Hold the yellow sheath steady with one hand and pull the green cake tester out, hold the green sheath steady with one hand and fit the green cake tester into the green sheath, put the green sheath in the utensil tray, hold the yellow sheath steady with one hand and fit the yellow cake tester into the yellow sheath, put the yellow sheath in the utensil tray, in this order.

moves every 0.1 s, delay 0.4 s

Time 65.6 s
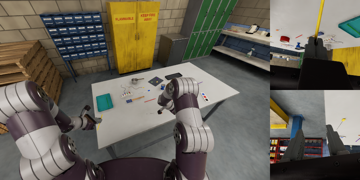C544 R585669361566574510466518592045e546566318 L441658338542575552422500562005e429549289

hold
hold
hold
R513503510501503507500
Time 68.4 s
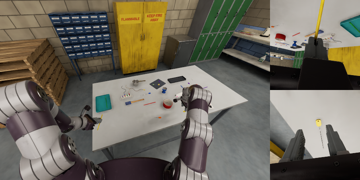C543 R614687383526597505483500598031e577591329 L441658338542575552422500562005e429549289

R508518503501499499500
R503513501
R501509500
R500506499
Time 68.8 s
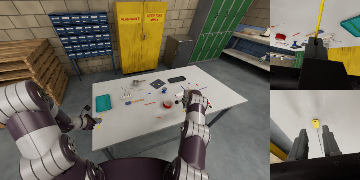C544 R621698386525597503483501598031e581606330 L441658337542575552422500562005e429549288

R500504499
R499502499
hold
hold
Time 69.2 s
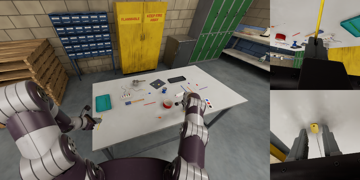C544 R622703387526596504482501598031e582610331 L441658338542575552422500562005e429549289

R499500500
R499499500500500500469
hold
hold
R500499499
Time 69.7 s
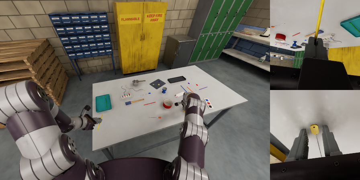C543 R622703387526596504482501598031e582611331 L441658338542575552422500562005e429549289

hold
hold
hold
hold
R499498498
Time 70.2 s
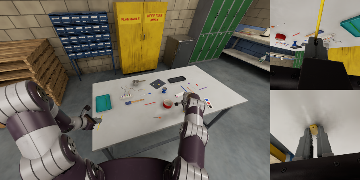C544 R622703387526596504482501598014e582611331 L441658338542575552422500562005e429549289

hold
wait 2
R500489499 L510499500498500497500
R500479499 L520499501496501494500
R499468499500501501500 L525499502495501493500
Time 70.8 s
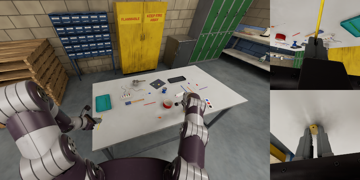C544 R622703386526596504482501598014e582610331 L441658338542575552422500562005e429549289

R495464499500502502500 L525499501494501493500
R482468502501505504500 L525499500494501493500
R467478504503509508500 L525499500494501493500
R456489506504512510500 L525499499494501493500
R452496507504514512500 L526499498494501494500
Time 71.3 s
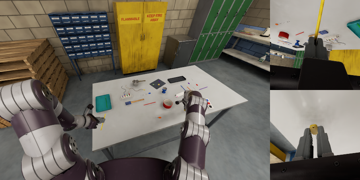C544 R622694387526597505483500598014e581601330 L449658339548574547423510563005e433549292

R451498507504514513500 L526499497493501494500
R450496506504514513500 L526499496493501494500
R450492504503514513500 L526499495493501494500
R451488503503514513500 L525499494493500495500
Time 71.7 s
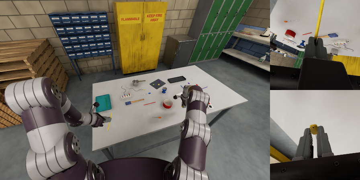C544 R610686389518598506494495600014e577594330 L459658339554574540425522562005e436550294

R450483501502515513500 L525499493493500495500
R451478499501515513500 L525499492492501496500
R451475498501514514500 L525499492492501496500
R452474497501514514500 L524498492492501496500
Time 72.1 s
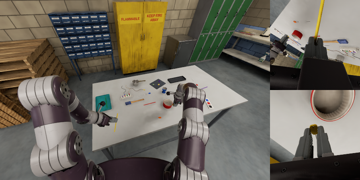C544 R587684392500600509519491598014e569588330 L471658337561573530428536560005e442550297

R452472495500514514500 L524498490492501496500
R453472493499514513500 L524499489492501497500
R454472491498514513500 L524499488492501497500
R455472490497514514500 L523499489493501497500
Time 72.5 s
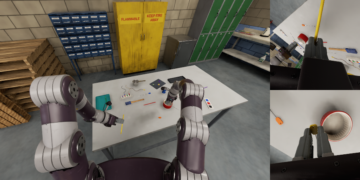C544 R570677392487598513538493592014e564581328 L481658335565572523430545556005e446550299

R456472489497513514500 L514499493495501498500
R457471489497513514500 L505499497
R457471488496513514500
R458470487495513514500
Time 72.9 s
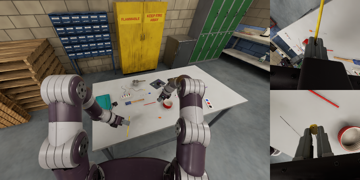C544 R548664389471594517559504581014e556568322 L493657330569572512434556550005e453551301

R461470487495513514500
R463469487495513513500
R465468487494513513500
R466468487493512514500
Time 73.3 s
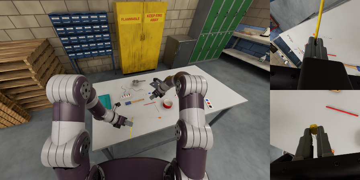C544 R532654385459589519570518569014e552562317 L495657329570571509435558549005e453551301

R467468487493512514500
R469469487493512513500
R473475486494510511500
R478484484495507509500
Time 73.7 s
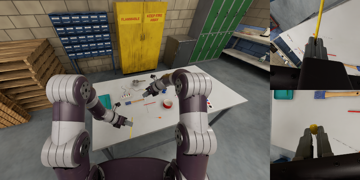C544 R517641381447582522577536553014e547555310 L495657330570571509435558549005e454551301

R487495483497504506500
R495504485
R499505490
hold
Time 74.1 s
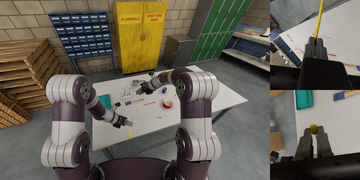C543 R503628375437573525577555534014e544549301 L495657330570571509435558549005e454551301

hold
hold
hold
R499501496
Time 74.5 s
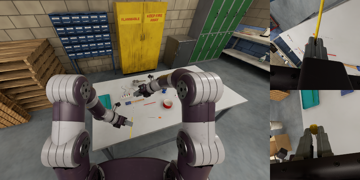C543 R501629370435571525575558531014e544548299 L495657330570571509435558549005e454551301

R499502493501500500500
R499503492
R499503493
R499501495
hold
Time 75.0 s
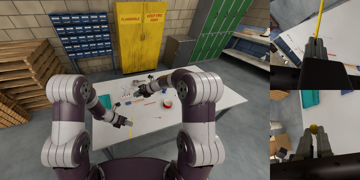C544 R500630369435571525575558531014e544547298 L495657330570571509435558549005e454551301

hold
hold
R500500498
R499501497
